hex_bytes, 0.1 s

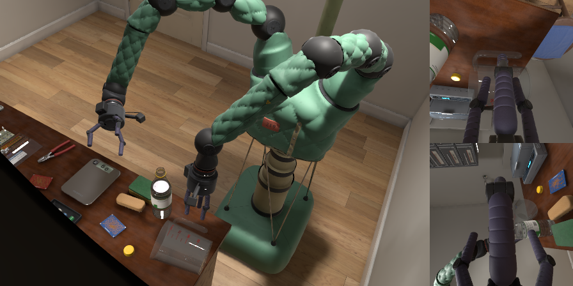R -253 832 759, 11 9 -99, -51 86 2, 102. L 23 927 606, -8 97 -24, 97 13 18, 43. Camera 1034, 6 72 69, 100 -8 0

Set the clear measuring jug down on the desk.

8008008008008008000118077FD80C800800800940
